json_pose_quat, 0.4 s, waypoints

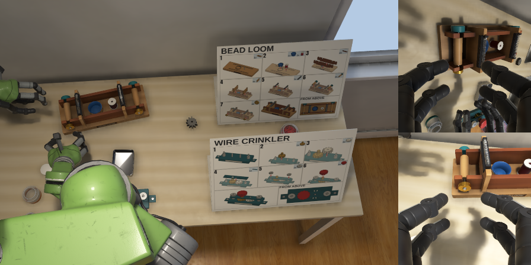R 440 -118 115, 73 -13 -67, -17 -99 0, 40, tips 19 -28 146, 18 28 147, -18 28 147, -18 -28 146. L 585 -77 168, -10 -56 -82, -15 -81 57, 39, tips 18 28 147, 18 -28 147, -18 -28 147, -18 28 146. Base. Camera -194 -292 1469, 34 -15 -93, -40 -91 0
{"right": {"position": [0.440, -0.118, 0.115], "rotation": [0.035, 0.911, -0.077, 0.405], "gripper": 0.040, "thumb": [0.019, -0.028, 0.146], "index": [0.018, 0.028, 0.147], "middle": [-0.018, 0.028, 0.147], "ring": [-0.018, -0.028, 0.146]}, "left": {"position": [0.585, -0.077, 0.168], "rotation": [0.299, 0.950, -0.086, -0.026], "gripper": 0.039, "thumb": [0.018, 0.028, 0.147], "index": [0.018, -0.028, 0.147], "middle": [-0.018, -0.028, 0.147], "ring": [-0.018, 0.028, 0.146]}, "base": [0.000, 0.000, 0.000]}

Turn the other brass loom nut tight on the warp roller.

{"done": true}
